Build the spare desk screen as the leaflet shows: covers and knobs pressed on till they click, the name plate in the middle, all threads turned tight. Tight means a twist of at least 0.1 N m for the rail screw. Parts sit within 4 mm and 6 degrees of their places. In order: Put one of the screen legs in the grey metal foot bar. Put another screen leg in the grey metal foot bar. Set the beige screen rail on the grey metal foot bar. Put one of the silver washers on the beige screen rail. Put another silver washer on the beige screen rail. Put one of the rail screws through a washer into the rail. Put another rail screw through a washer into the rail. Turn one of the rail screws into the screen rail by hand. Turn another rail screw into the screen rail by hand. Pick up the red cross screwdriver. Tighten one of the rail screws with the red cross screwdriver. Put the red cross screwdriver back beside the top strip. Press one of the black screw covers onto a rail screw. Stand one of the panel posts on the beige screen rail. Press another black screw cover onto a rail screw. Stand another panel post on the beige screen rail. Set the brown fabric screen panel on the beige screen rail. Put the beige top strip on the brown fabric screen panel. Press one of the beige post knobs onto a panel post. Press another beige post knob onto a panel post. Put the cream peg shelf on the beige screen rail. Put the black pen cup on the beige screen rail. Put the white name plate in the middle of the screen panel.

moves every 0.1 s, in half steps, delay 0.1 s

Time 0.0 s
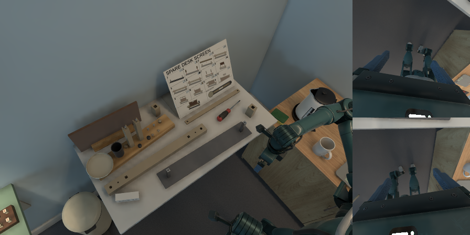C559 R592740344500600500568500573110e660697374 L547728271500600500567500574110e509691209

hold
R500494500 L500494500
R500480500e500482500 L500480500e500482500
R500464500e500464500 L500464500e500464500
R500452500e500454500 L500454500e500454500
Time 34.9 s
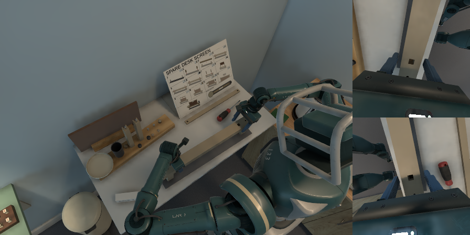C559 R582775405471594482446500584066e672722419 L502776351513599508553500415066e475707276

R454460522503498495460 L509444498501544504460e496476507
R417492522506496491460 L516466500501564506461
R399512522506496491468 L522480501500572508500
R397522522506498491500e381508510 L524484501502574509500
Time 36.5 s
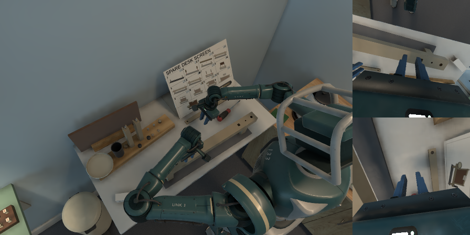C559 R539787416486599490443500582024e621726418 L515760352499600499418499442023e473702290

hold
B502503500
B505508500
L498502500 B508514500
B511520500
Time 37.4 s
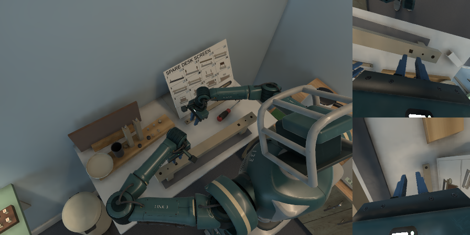C559 R521787415486599490443500582024e604726417 L497760351499600499419499442023e456702289

B520536500
B520535500
B519535500
R500500502 B518533500
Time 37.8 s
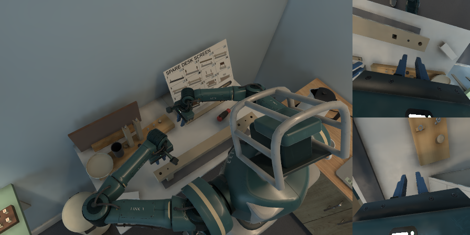C559 R504787413486599490443500582024e586726415 L480760349500600499419499442023e438702287

B517530500
B515526501
B512522500
B509517500
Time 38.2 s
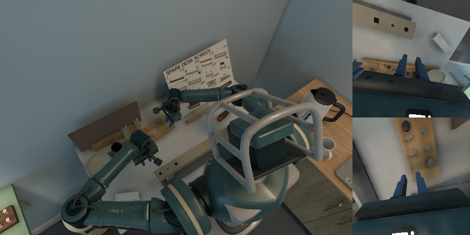C559 R490787412486599490443500582024e572726414 L466760348500600499419499442023e425702286

B506512500
hold
hold
hold
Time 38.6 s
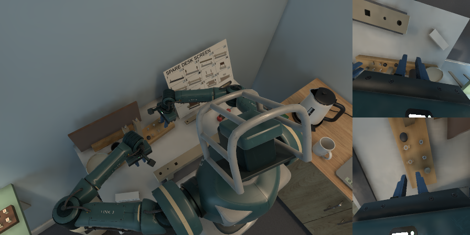C559 R487787412486599490443500582024e569726414 L463760347500600499419499442023e421702285

hold
hold
R488500491 L498514500
R473500482 L500532500
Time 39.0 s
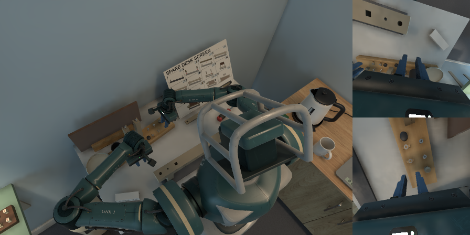C559 R486787411486599490443500582024e568726413 L463761347500600499419499442023e422702285

R450500466 L500560500
R436500457 L498582502
R445500463 L496594501
R465500476 L498590502
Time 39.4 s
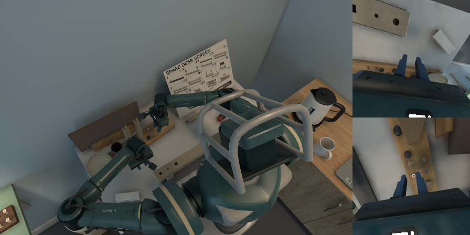C559 R475787404487599490443501582024e557726408 L462777347500600499419499442023e422709286

R482500488 L500568502
L500542500
L500520500
L500506500
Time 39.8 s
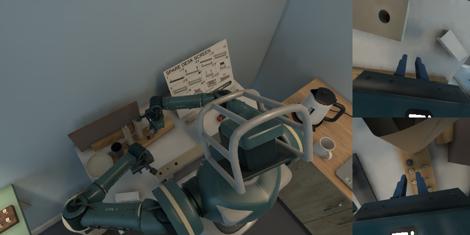C559 R472787402486599490443500582024e554726406 L462788348499600499419499442023e423714287

hold
R500500500
hold
R498510500
R498520498
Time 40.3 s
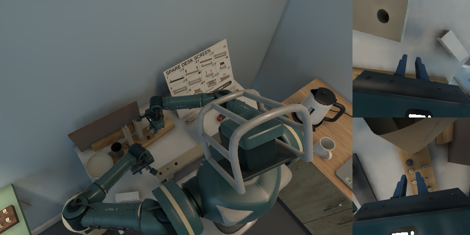C559 R472787402486599490443500582024e554726406 L462788348499600499419499442023e423714287

R497530497
R495534497
R497530497
R498520498
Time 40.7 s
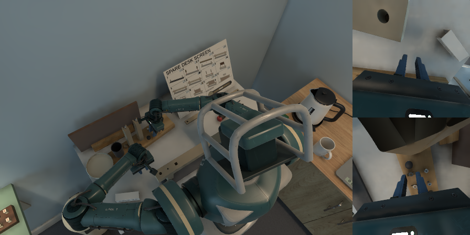C559 R471794402486599490443500582024e553728404 L462788348499600499419499442023e423714287

R498512500
R498510498
hold
hold
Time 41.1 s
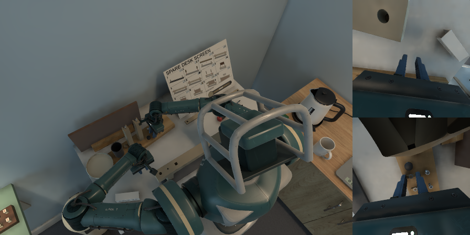C559 R471796401486599490443500582024e553730403 L462788348499600499419499442023e423714287

R498504500500500500476
hold
R500504500
hold
